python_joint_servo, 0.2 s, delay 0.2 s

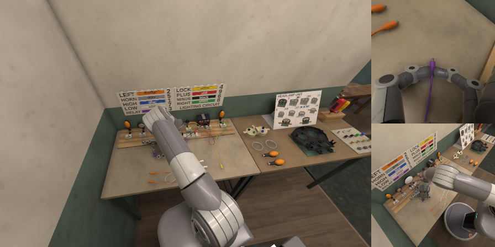R joints -12 71 -30 86 -73 -95 124, 608 101 12, -12 72 -68, 91 35 20, 4, tips 0 -16 159, 30 125 157, 0 11 162, -30 125 157. Torso joints 867. Base. Camera 13 123 889, 64 -29 -71, -41 -91 0
arm.servo_j([-0.207, 1.243, -0.530, 1.497, -1.281, -1.665, 2.172])
arm.gripper.move(0.004)
arm.move_thumb(0.000, -0.016, 0.159)
arm.move_index(0.030, 0.125, 0.157)
arm.move_middle(0.000, 0.011, 0.162)
arm.move_ring(-0.030, 0.125, 0.157)
torso.move(0.867)
base.move(0.000, 0.000, 0.000)

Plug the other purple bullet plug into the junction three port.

arm.servo_j([-0.205, 1.242, -0.526, 1.500, -1.276, -1.664, 2.160])
arm.gripper.move(0.000)
arm.move_thumb(0.000, 0.000, 0.148)
arm.move_index(0.030, 0.113, 0.166)
arm.move_middle(0.000, -0.015, 0.143)
arm.move_ring(-0.030, 0.113, 0.166)
